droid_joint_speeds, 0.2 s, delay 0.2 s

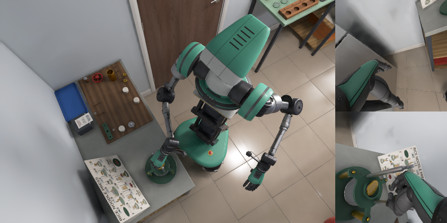R joints 35 12 -50 90 -4 -83 24, 525 -49 186, 11 -39 -92, 96 28 0, 0, tips 17 35 106, 19 56 108, 6 43 74, -10 40 66, -22 39 59. L joints -57 25 36 126 44 -46 0, 226 441 121, -1 -1 -100, -98 -18 2, 96, tips 15 12 123, 21 -101 126, 4 -106 126, -13 -107 122, -28 -104 102. Torso joints 439. Base. Camera 629 234 1609, -26 -29 -92, -66 75 -5

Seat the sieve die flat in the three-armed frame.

[0.00, -0.15, -0.08, -0.26, -0.11, 0.13, 0.10, 1.00, 0.001, 0.008, 0.005, 0.002, 0.009, 0.008, 0.000, 0.001, 0.008, 0.000, -0.005, 0.004, 0.000, 0.000, 0.000, 0.01, 0.02, 0.00, -0.03, 0.03, 0.01, -0.02, 0.00, 0.000, 0.000, 0.000, 0.000, 0.000, 0.000, 0.000, 0.000, 0.000, 0.000, 0.000, 0.000, 0.000, 0.000, 0.000, 0.000, -0.001, -0.001, 0.00]
